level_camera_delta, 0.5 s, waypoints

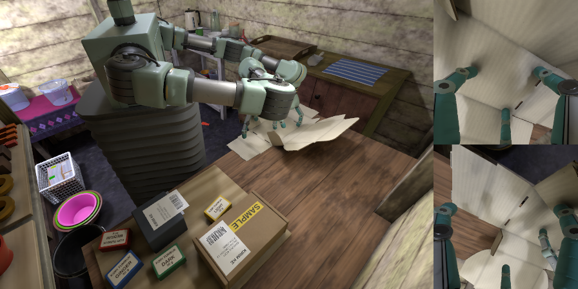R 152 548 680, 19 95 -25, 80 -1 60, 142, tips 0 -93 140, 78 47 141, -80 46 140. L 282 598 780, 0 100 -1, -12 1 99, 108, tips 0 62 147, 53 -31 147, -54 -31 147. Base. Camera 1435, -4 68 73, 100 6 0

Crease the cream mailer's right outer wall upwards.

R441487456500500500499t500501500i502499499m500500500 L499505501501500500484t500500500i494503501m504501501 B500500500
